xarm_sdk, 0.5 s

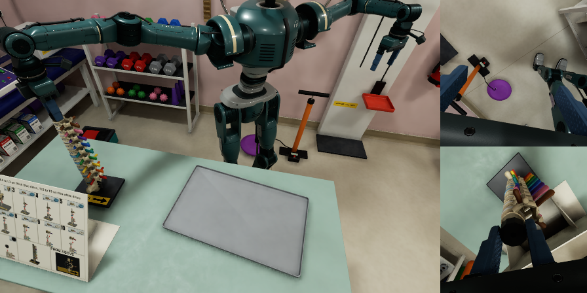R 82 -801 395, 0 0 -100, 93 37 0, 30. L 293 469 366, 1 0 -100, 0 -100 0, 110. Base. Camera 820 -665 840, -61 36 -70, 49 87 2
right.set_servo_cartesian([81.9, -801.0, 394.9, -179.9, 0.0, 111.4])
right.set_gripper_position(230)
left.set_servo_cartesian([293.3, 469.0, 366.2, 179.9, -0.5, 0.3])
left.set_gripper_position(850)
base.move(0.0, 0.0, 0.0)

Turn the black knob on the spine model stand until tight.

right.set_servo_cartesian([82.4, -800.4, 394.8, -179.9, 0.0, 46.6])
right.set_gripper_position(192)
left.set_servo_cartesian([293.6, 469.2, 365.9, 179.9, -0.5, 0.3])
base.move(-0.2, 0.1, 0.0)
